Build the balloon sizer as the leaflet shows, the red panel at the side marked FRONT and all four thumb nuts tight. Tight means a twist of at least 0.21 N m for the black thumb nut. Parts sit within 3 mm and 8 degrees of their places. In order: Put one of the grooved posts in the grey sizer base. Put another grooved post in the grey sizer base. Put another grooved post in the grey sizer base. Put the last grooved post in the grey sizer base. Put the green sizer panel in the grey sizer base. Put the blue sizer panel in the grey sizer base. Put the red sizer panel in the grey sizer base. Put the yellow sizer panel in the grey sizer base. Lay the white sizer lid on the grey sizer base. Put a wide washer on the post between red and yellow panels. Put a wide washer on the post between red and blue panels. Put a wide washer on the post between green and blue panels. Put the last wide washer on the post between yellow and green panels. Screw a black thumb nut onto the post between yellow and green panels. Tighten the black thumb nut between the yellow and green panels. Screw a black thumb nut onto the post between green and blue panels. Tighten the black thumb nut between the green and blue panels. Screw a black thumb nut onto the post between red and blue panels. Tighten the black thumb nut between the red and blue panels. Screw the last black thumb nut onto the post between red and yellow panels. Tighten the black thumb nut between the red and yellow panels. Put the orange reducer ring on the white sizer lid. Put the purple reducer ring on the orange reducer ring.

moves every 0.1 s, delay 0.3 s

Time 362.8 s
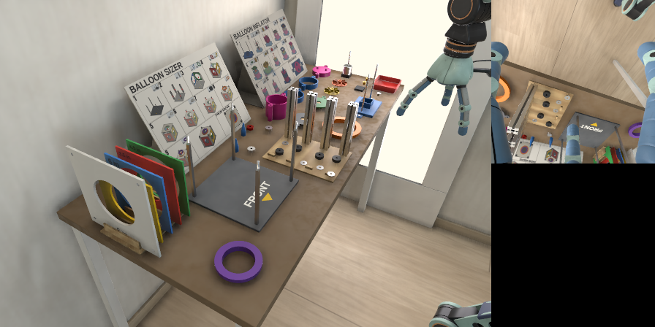C536 R614608446499600501437500422142t500418647i571541647m429541647e642490385

hold
B502502501
B506506503
B512512506
B518518508
B523523510
B527528513
B530531515
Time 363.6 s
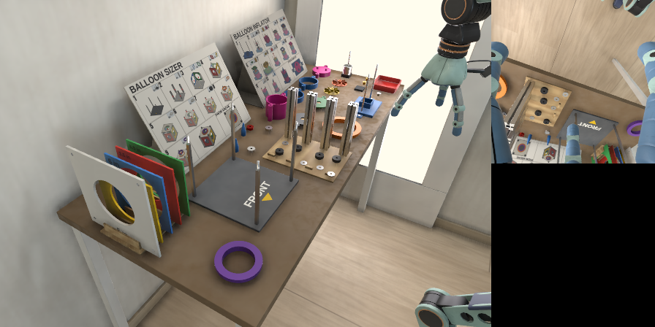C536 R608608445499600501438500421142t500418647i571541647m429541647e638490385

B533534516
B535535516
B535535516
B534534516
B532533515
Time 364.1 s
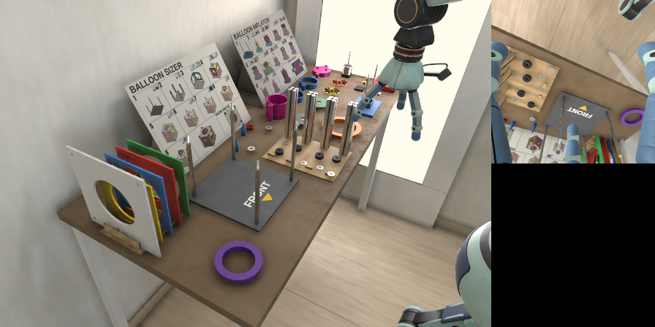C536 R578608439499600501443500418142t500418647i571541647m429541647e610490380

B528530514
B525526512
B521521510
B516516508
B510510505
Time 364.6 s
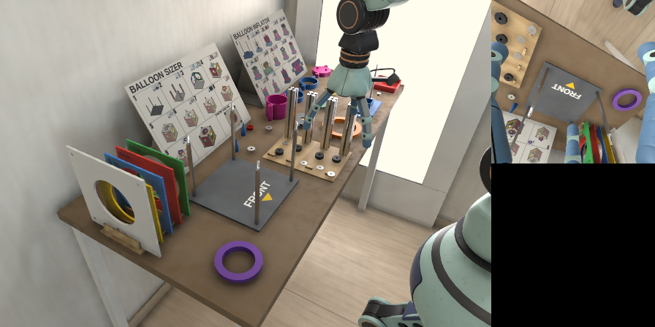C536 R549608431500600501448500415142t500418647i571541647m429541647e585490375

hold
hold
hold
hold
hold
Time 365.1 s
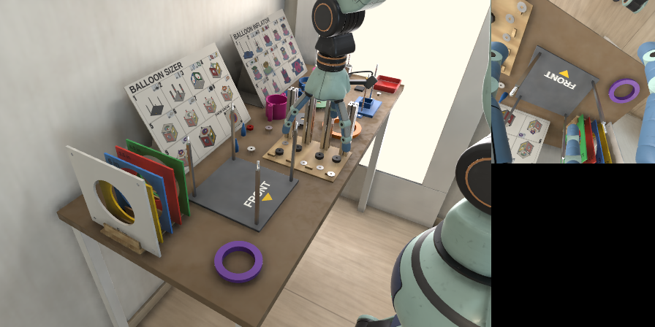C536 R542608429499600501449500414142t500418647i571541647m429541647e578490373

R503501506t500504500i496498500m504498500
R510502515t500512500i490494500m510494500
R517504528i490494500m510494500
R522505538t500510499i491495499m509495499
R525506543500501500500t500506500i491495500m509495500
